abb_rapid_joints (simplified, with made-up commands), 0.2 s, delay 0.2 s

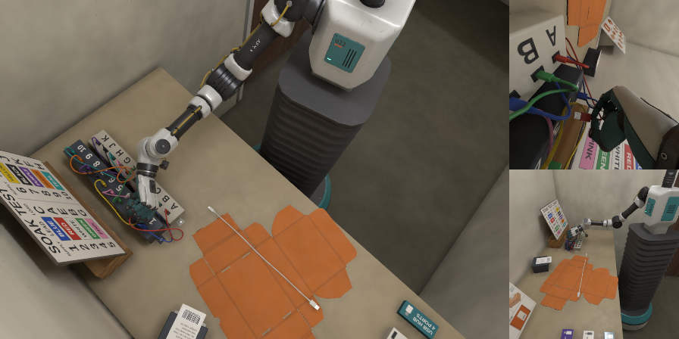R joints 26 21 67 73 -35 -129, 668 -349 939, 87 -28 -41, 34 94 7, 0, tips 15 38 107, 20 51 108, 7 44 65, -10 42 57, -22 42 52. Torso joints 458. Base. Camera 819 22 2041, -40 -10 -91, -46 88 11
MoveAbsJ [25.7,21.4,66.6,73.1,-35.1,-129.2], v10, fine, tool0;
g_MoveTo 0.0;
Set_thumb [14.6,38.4,106.7];
Set_index [19.8,51.3,108.4];
Set_middle [6.7,44.5,64.7];
Set_ring [-10.0,42.2,57.3];
Set_little [-21.7,41.6,51.8];
Set_torso [457.8];
Set_base [0.0,0.0,0.0];

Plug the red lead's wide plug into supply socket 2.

MoveAbsJ [24.7,21.4,64.2,87.2,-28.9,-142.6], v300, fine, tool0;
Set_thumb [17.7,43.2,104.4];
Set_index [20.2,46.5,105.5];
Set_middle [6.7,44.5,64.0];
Set_ring [-10.1,42.2,57.3];
Set_little [-21.3,41.7,51.9];
Set_base [0.0,0.1,0.0];
